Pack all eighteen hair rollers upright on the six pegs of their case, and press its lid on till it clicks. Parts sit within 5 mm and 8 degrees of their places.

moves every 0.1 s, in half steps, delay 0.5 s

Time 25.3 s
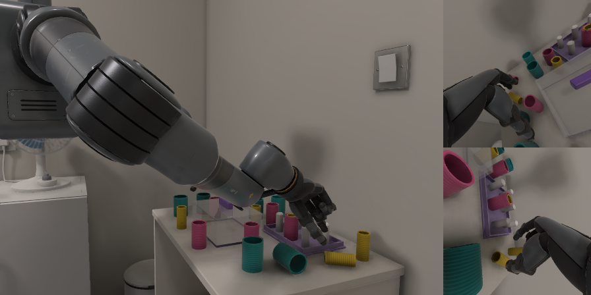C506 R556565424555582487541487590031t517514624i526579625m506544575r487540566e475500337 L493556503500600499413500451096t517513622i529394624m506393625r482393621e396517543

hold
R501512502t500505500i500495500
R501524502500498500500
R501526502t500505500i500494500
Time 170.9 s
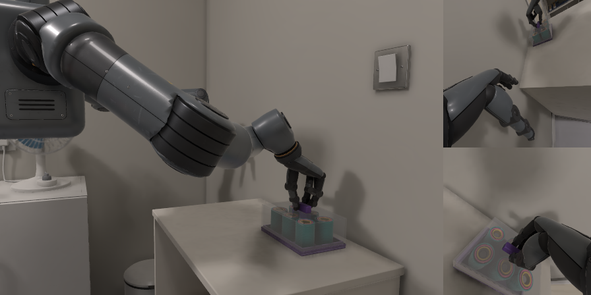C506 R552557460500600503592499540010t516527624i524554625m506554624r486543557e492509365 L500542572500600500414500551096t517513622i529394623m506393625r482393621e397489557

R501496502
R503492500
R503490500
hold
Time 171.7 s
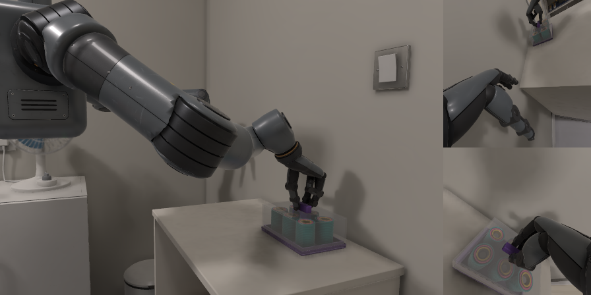C506 R552557459500600503592499539010t516528624i524555625m506555625r486543557e492509365 L500542572500600500414500551096t517513622i529394623m506393625r482393621e397489557

hold
R497502500t502523492i499488495m500490495
R497508500t501510498i500495498m500496498
R497506500t500499500i500501500m500501500
Rt500499500i500501500
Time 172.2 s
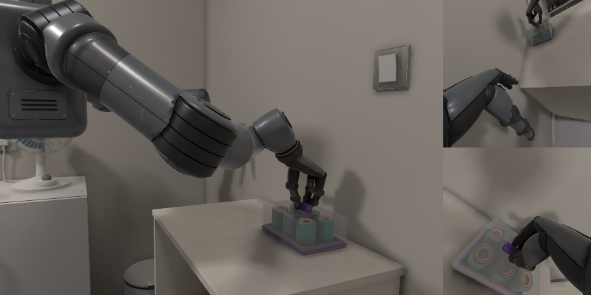C506 R552557459500600503592498540010t516528623i524555625m506555625r486543557e492509365 L500542572500600500414500551096t517513622i529394623m506393625r482393621e397489557

R498504501t500498500i500501500m500501500 L498502501
R498498501t500498500i500502500m500502500
R498482501t500496500i500505500m500505500
R497464500t501492500i501514499m500514499r500498504
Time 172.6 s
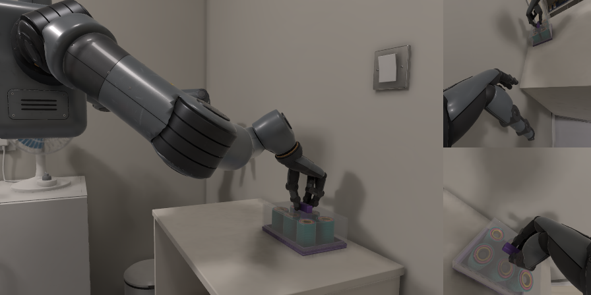C506 R552557459501600504592498539012t516527624i524556625m506556625r486543557e492510365 L500542572500600500414500551096t517513622i529394623m506393625r482393621e397489557

R491448494t501489500i502517500m500517500r500497506
R482438486t501486500i502518500m500518500r500498507
R469428478t500484500i502517500m500517500r500499506e502468469
R455424473t500483500i502517500m500516500e499464461
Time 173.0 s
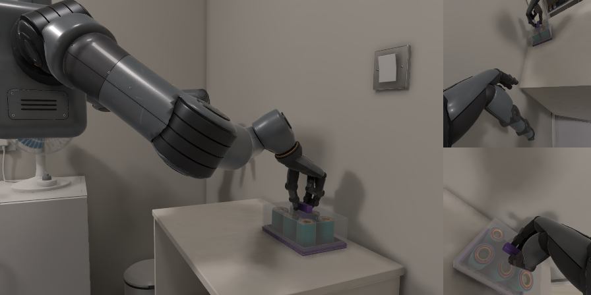C506 R552556460500600504592498539018t516525624i525559625m506559625r486543557e492509365 L500542572500600500414500551096t517513622i529394623m506393625r482393621e397489557

R451430471t500485501i502517500m500517500r500500502e495468459 L502500499
R454442472t500483498i502517499m500517500
R463458477i501513498m500515499
R476474485i501508498
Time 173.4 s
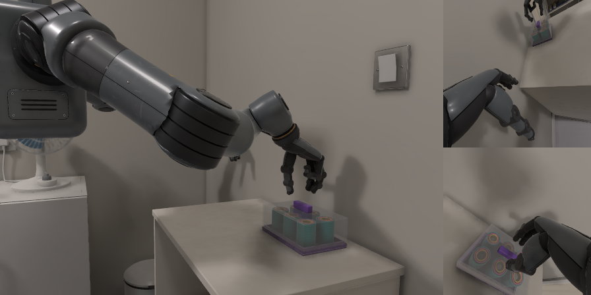C506 R548542457501600504592498540055t517509624i527581625m506581625r487540564e493504360 L500542572500600500414500551096t517513622i529394623m506393625r482393621e397489557

R488488494m500505500 L498498501
hold
R500500500
R500500500
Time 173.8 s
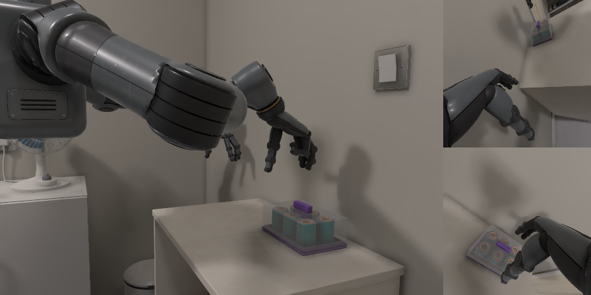C506 R538530451501600504592498540096t517489623i529602624m506602625r487540566e491498353 L500542572500600500414500551096t517513622i529394623m506393625r482393621e398489557

hold
hold
hold
hold
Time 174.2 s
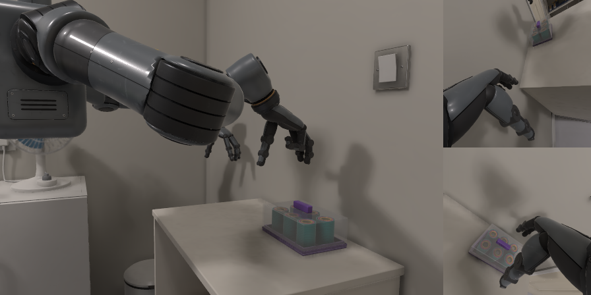C506 R537528451501600503592498540096t517487622i529606623m506608625r487540566e491498352 L500542572500600500414500551096t517513622i529394623m506393625r482393621e397489557

hold
hold
hold
hold
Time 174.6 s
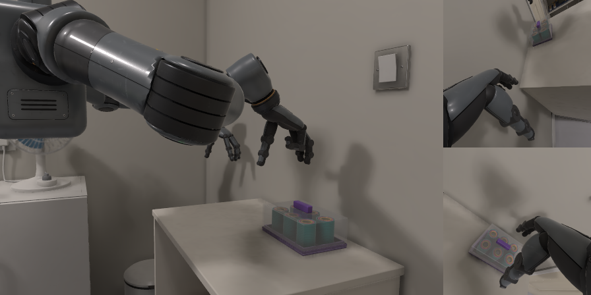C506 R537528451501600503592498540096t517487622i529606623m506608625r487540566e491498352 L500542572500600500414500551096t517513622i529394623m506393625r482393621e397489557

hold
hold
hold
hold
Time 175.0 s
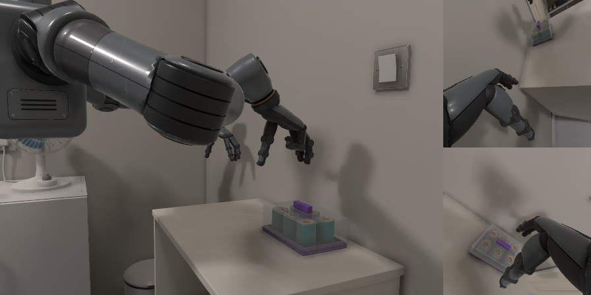C506 R537528451501600503592498540096t517487622i529606623m506608625r487540566e491498352 L500542572500600500414500551096t517513622i529394623m506393625r482393621e397489557

done
